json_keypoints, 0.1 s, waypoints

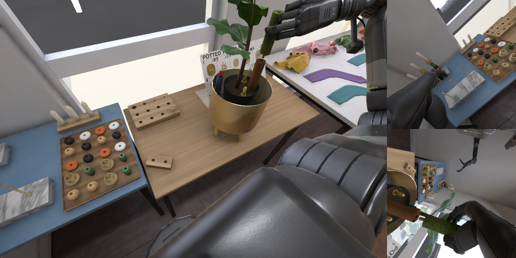R 334 -529 484, 89 11 -43, -11 99 2, 26, tips 14 26 124, 24 66 125, 7 66 125, -10 43 56, -22 42 51. L 371 402 339, 0 0 -100, -97 26 0, 96, tips 15 31 112, 21 -124 112, 4 -125 113, -13 -125 110, -29 -121 89. Base. Head -36 52. Camera 61 -45 680, 48 -36 -80, -59 -81 1
{"right": {"points": [226.9, -542.2, 536.3, 336.7, -551.8, 483.7, 331.7, -506.5, 484.7], "thumb": [14.3, 25.7, 123.8], "index": [24.2, 66.4, 125.3], "middle": [6.8, 66.3, 124.7], "ring": [-10.3, 43.1, 55.6], "little": [-21.7, 41.6, 50.9]}, "left": {"points": [371.0, 402.2, 459.5, 314.6, 416.8, 339.6, 426.7, 387.1, 339.3], "thumb": [14.5, 30.8, 112.4], "index": [21.3, -124.0, 112.0], "middle": [4.4, -124.6, 113.3], "ring": [-12.7, -125.1, 109.9], "little": [-29.3, -120.6, 88.7]}, "base": [0.0, 0.0, 0.000], "head": [-0.629, 0.904]}

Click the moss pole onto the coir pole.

{"right": {"points": [228.0, -541.4, 531.3, 337.0, -543.8, 478.8, 333.6, -512.8, 479.5], "thumb": [16.9, 45.1, 118.7], "index": [22.5, 53.6, 122.4], "middle": [6.0, 58.0, 121.4], "ring": [-10.5, 43.5, 55.3], "little": [-21.2, 41.5, 50.9]}, "left": {"points": [370.7, 402.3, 459.4, 314.2, 417.8, 339.7, 426.2, 387.4, 339.1], "thumb": [14.4, 31.8, 112.0], "index": [21.2, -124.3, 111.2], "little": [-29.2, -121.0, 88.4]}, "base": [0.0, -0.7, 0.000], "head": [-0.614, 0.902]}
